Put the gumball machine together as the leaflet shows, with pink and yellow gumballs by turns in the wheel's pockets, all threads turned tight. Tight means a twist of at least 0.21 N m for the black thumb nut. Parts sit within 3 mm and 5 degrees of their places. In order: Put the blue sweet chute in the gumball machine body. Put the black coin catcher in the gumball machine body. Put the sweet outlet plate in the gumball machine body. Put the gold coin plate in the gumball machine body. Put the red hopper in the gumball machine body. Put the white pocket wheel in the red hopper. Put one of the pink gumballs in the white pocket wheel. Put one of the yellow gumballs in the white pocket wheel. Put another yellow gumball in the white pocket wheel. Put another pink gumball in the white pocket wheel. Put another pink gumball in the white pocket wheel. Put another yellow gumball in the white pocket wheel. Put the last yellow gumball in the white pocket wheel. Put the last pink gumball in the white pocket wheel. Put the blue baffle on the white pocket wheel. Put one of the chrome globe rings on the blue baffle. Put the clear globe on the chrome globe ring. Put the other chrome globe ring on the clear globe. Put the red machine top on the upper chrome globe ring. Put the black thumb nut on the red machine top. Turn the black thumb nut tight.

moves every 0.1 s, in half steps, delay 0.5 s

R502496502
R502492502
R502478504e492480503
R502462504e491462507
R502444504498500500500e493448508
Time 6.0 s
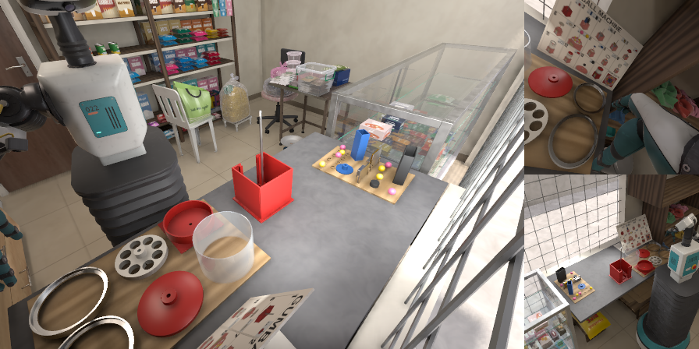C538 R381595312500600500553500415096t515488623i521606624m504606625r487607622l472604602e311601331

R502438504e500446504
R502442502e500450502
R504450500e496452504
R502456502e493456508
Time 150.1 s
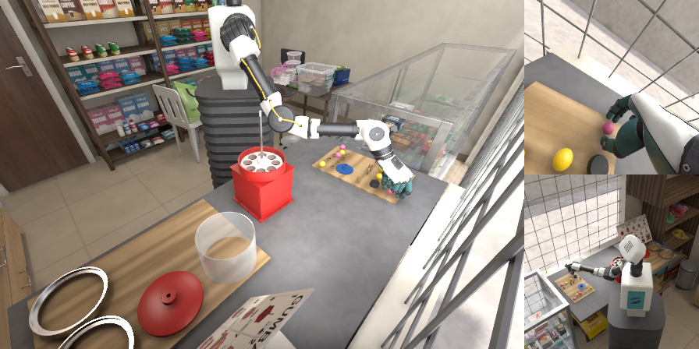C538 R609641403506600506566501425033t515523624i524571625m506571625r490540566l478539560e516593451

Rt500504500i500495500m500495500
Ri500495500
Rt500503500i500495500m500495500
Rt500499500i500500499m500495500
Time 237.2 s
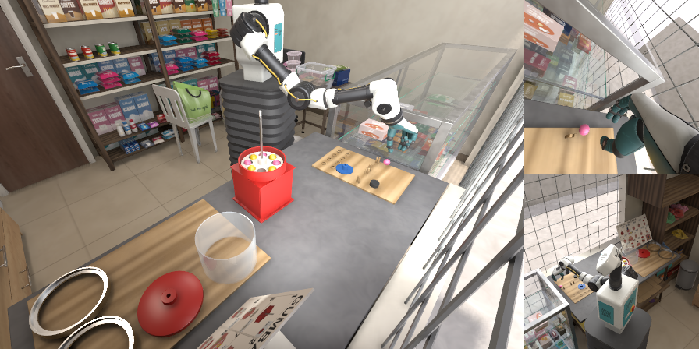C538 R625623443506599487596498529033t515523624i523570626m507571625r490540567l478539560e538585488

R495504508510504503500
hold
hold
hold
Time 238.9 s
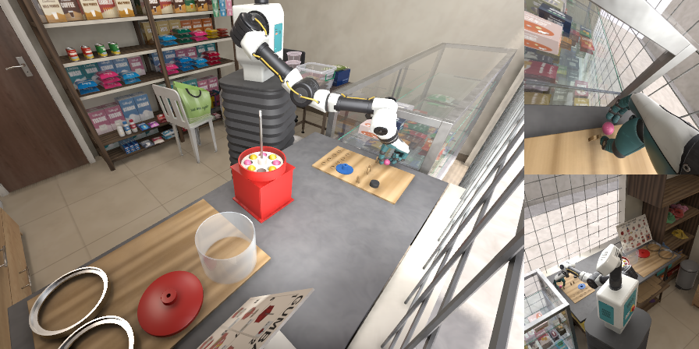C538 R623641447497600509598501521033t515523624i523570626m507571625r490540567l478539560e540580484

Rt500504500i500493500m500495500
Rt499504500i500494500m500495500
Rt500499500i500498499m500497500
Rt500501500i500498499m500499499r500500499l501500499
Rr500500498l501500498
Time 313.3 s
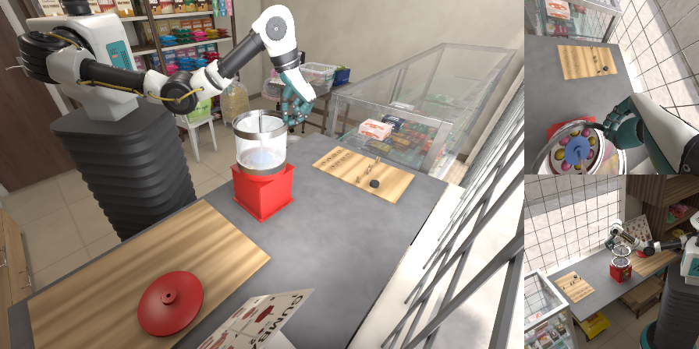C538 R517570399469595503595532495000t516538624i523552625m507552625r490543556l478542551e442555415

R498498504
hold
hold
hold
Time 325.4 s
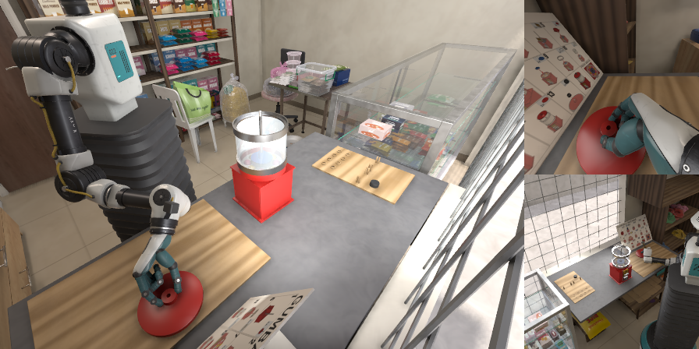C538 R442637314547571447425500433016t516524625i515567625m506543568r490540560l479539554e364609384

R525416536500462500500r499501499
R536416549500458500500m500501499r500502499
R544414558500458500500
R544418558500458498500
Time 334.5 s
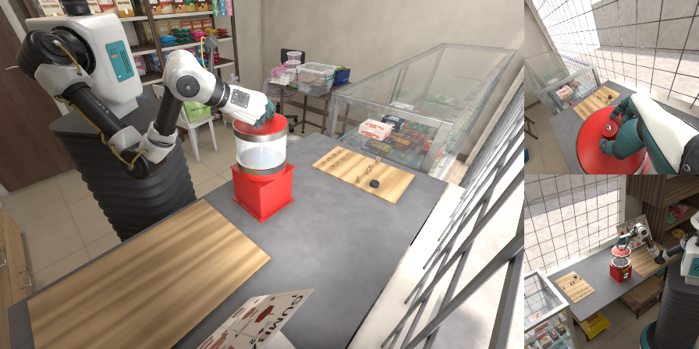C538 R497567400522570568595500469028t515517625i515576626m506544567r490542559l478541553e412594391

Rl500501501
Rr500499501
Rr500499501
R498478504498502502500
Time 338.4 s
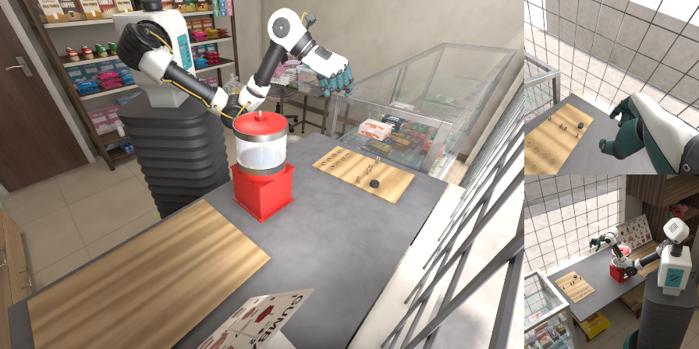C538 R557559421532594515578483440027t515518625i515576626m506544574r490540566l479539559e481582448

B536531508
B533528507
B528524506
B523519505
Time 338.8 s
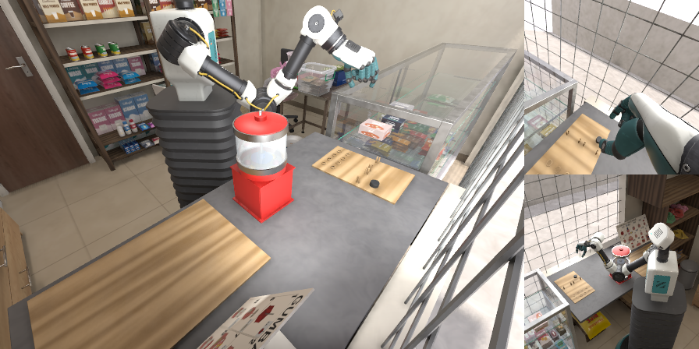C538 R580559440531594516580483442027t515518625i515576626m506544574r490540566l479539559e503582465

B517515504
R494496500500500500500 B511510502
B505505501
hold
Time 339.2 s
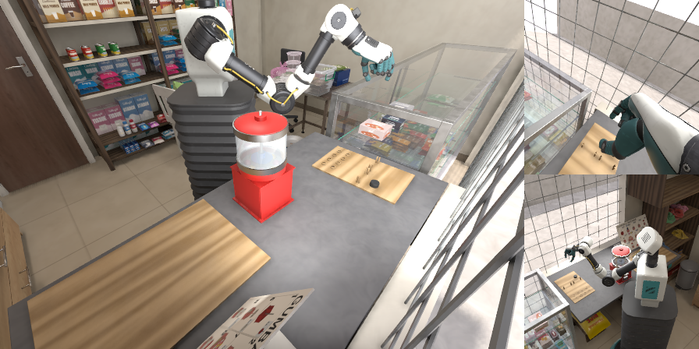C538 R595559453531594517581483444027t515518625i515576626m506544574r490540566l479539559e515582474

hold
hold
hold
hold
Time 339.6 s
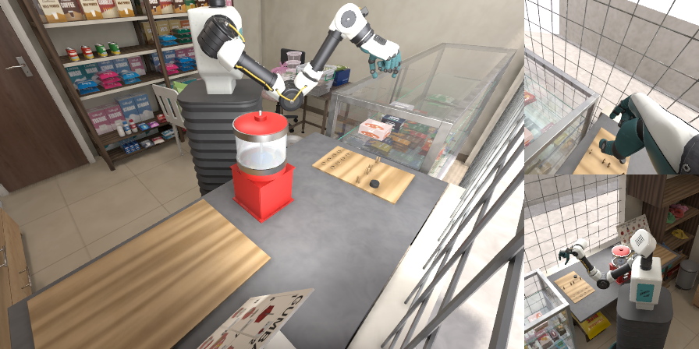C538 R602559460531594517582483445027t515518625i515576626m506544574r490540566l479539559e524582482

hold
hold
hold
hold
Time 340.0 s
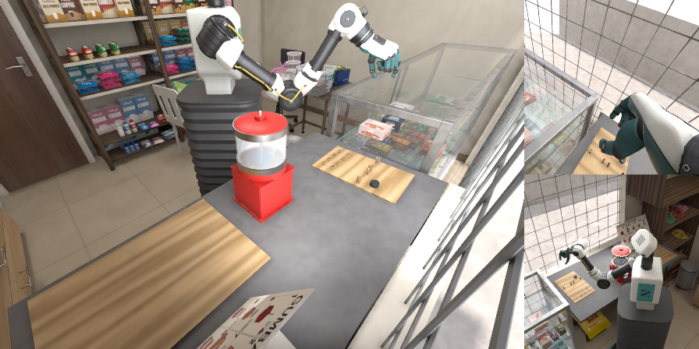C538 R602559459531594517582483445027t515518625i515576626m506544574r490540566l479539559e524582482

R498496502
R498498502
R499516492498500502500
R498542474496500506500
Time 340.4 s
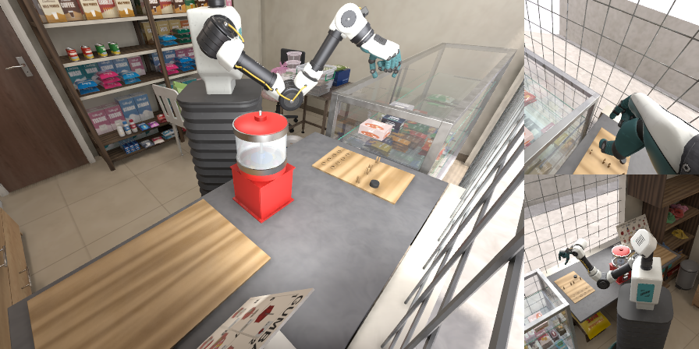C538 R602559460531594517582483445027t515518625i515576626m506544574r490540566l479539559e524582482

R497568456493502510500
R496582446493502511500
R495590441493502513500
R495592441493500513500
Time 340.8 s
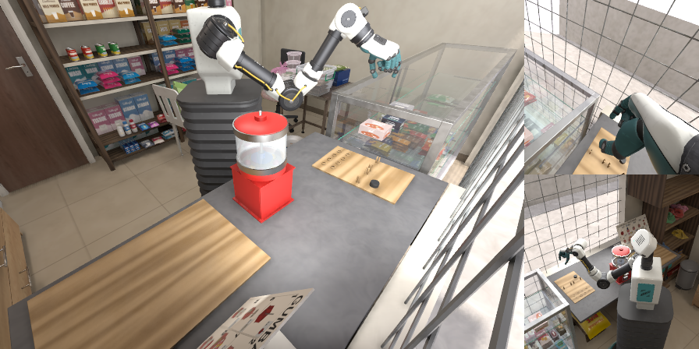C538 R602560459530594517582483445027t515518625i515576626m506544574r490540566l479539559e524583481

R495592441493500513500
R495592441491500513500
R495590441491502511500
R493590441493502511500
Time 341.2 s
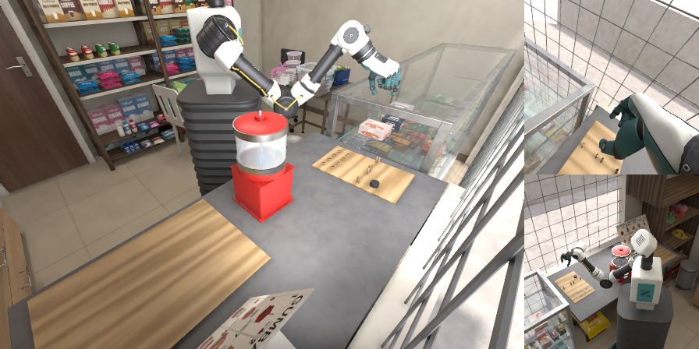C538 R602573450524596513582486445027t515518625i515576626m506544574r490540566l479539559e520588475

R493590441493500511500
R491590439493500511500
R491592439493500511500
R491590441495500510500
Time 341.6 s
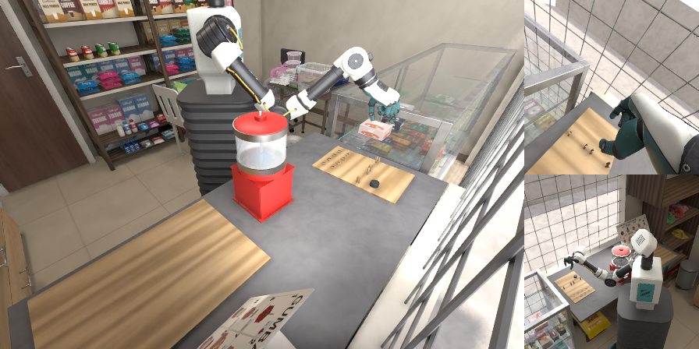C538 R601592438515599508583492445027t515518625i515576626m506544574r490540566l479539559e512594464

R490582447495500508500
R489566455495500508500
R492540473
hold
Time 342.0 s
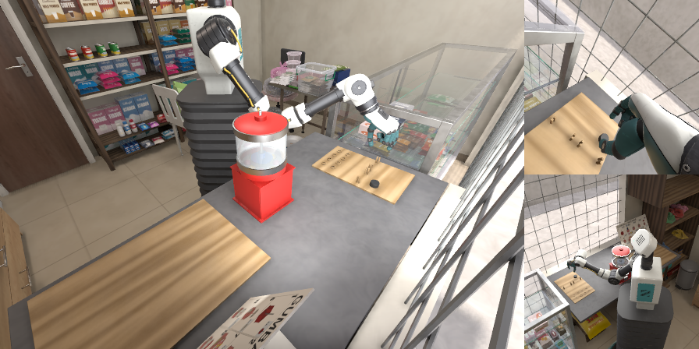C538 R599611425506600504584497445027t515518625i515576626m506544574r490540566l479539559e506597456

hold
hold
hold
R502516500
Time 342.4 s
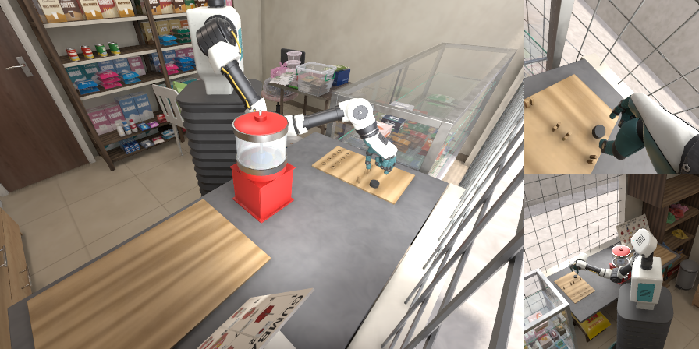C538 R597628414500600501584501445027t515518625i515576626m506544574r490540566l479539559e502598450

R506536500498500500500
R504544500
R502538502
R498534502
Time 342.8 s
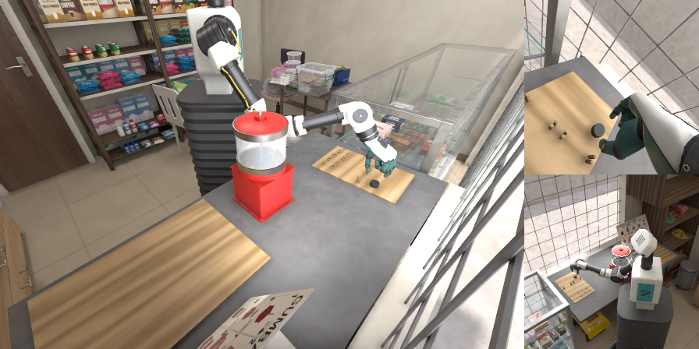C538 R597628414500600500584500445027t515518625i515576626m506544574r490540566l479539559e502598450

R498530502
R498518502
R498506502
hold
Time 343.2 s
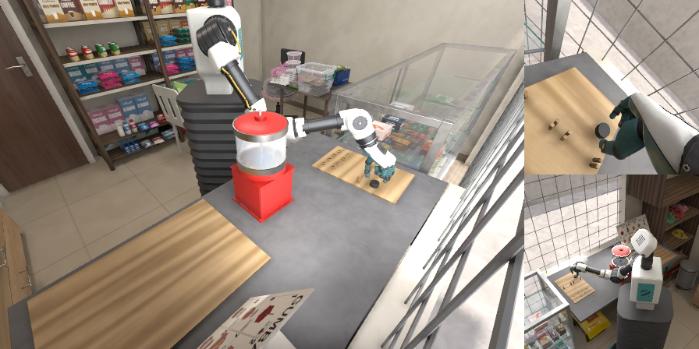C538 R598635414500600500584500445027t515518625i515576626m506544574r490540566l479539559e502598451

Rt500505500i500493500
hold
Rt500505500i500492499
Rt500505500i500492500
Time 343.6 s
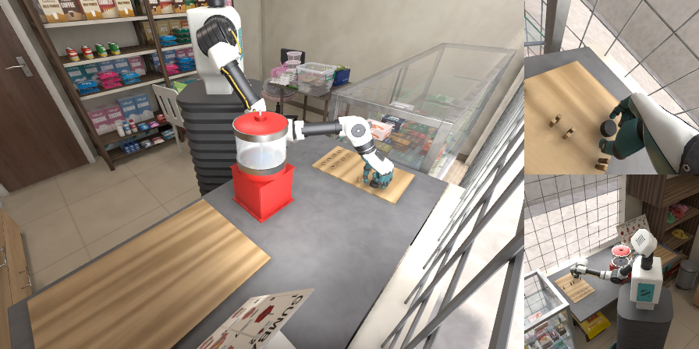C538 R598641414500600500584500445027t515518625i515576626m506544574r490540566l479539559e501599452

Rt500505500i500493500
Rt499505500i500494500
Rt500504499i501495498
Rt500508498i501491497m500500498r500500498l500500498
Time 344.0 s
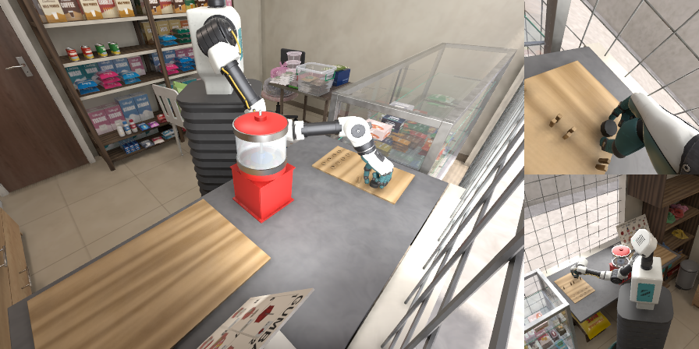C538 R598641414500600500584500445020t515522625i515570626m506544574r490540566l479539559e501599452

Rt501511497i501489496m500500497r500500497
Ri501490497m500500497r500500497l501500497
Rt501512497i502489497m500500497r500500497
Rm500500497r500500497l501501498
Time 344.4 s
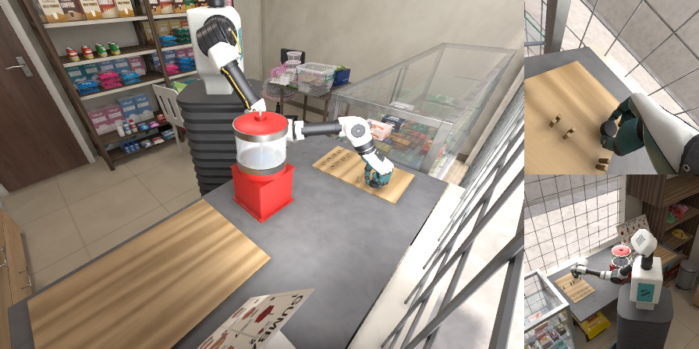C538 R598641414500600500584500445015t515524625i515566626m506544574r490540566l479539559e501599452

Rm500500497r500500497l500501498
hold
Rt501511498m500500497r500500497l500500498
hold
Rm500500497r500501497l500501498
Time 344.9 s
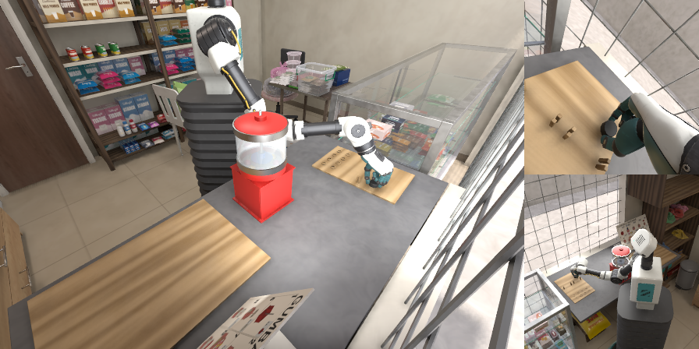C538 R598641414500600500584500445014t515525624i515565625m506544571r490540563l479539556e501599452

R498494502
Rm500500497l500501498
Rm500501498r499501499l500501499
hold
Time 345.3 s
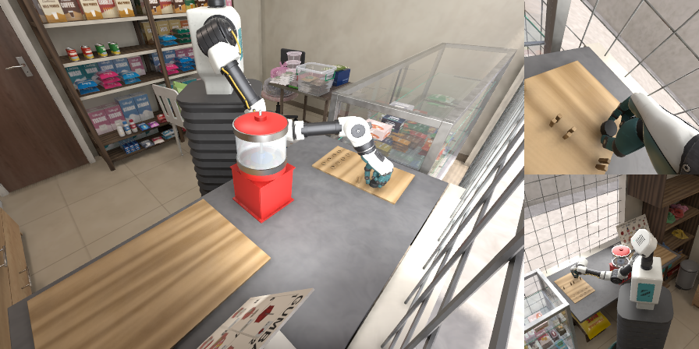C538 R598641414500600500584500445014t515525624i515565625m507544567r490540559l479540553e501599452

hold
R498474502r500502499
R498452502
R500432502500496500500
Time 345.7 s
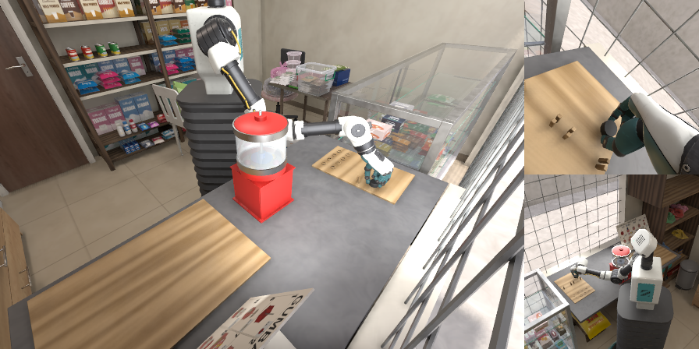C538 R598641414500600500584500445015t515525625i515565625m507545563r490541556l478542551e501599452

R500426504500492500500
R500410506500486500500
R499398512500478500500
R499392518500474500500
R498392522500474500500
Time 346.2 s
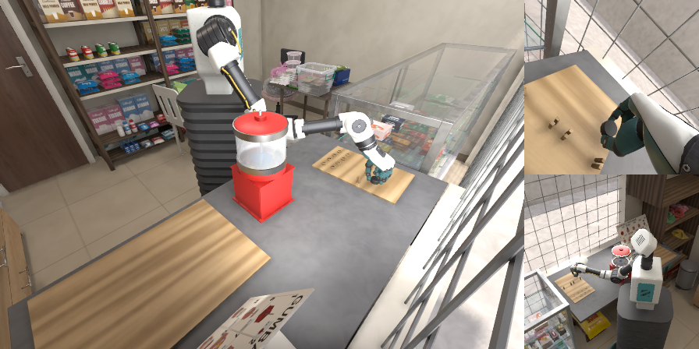C538 R598635414500600500584500445015t515525625i515565625m507545563r490543556l478542551e502599451

R498390524502474500500
R498392524500474502500
R496392524500474500500
R496394524500474500500
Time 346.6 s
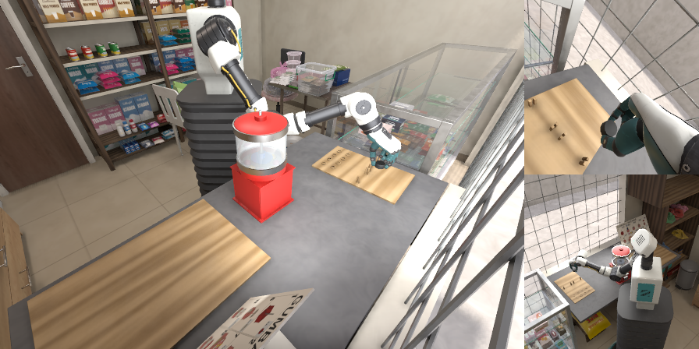C538 R598618415500600499589499455015t515525625i515565625m507545563r490543556l478542551e503596448

R495406518500476500500
R495426514500482500500
R495458510502490500500
R498480506
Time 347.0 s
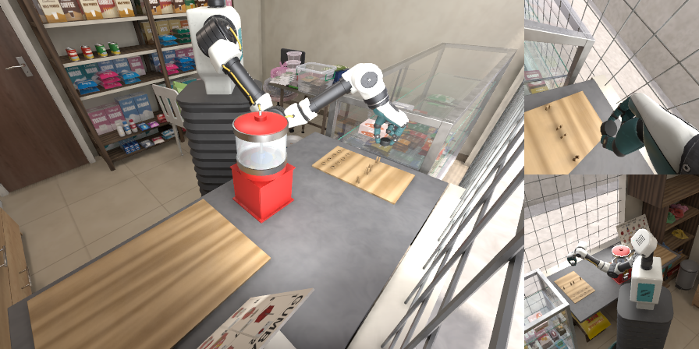C538 R598597419500600499596500472015t515525625i515565625m507545563r490543556l478542551e508591444

R498494504
hold
hold
B499502496
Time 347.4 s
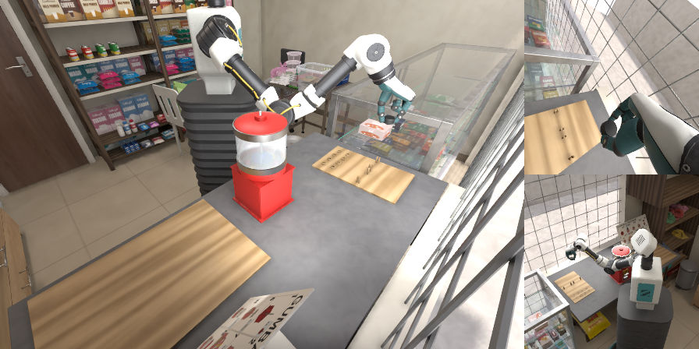C538 R598581422501600499599499486015t515525625i515565625m507545563r490543556l478542551e514584442

Rt502511497 B495509485
B489518469
B484527453
B480535441
B477540433
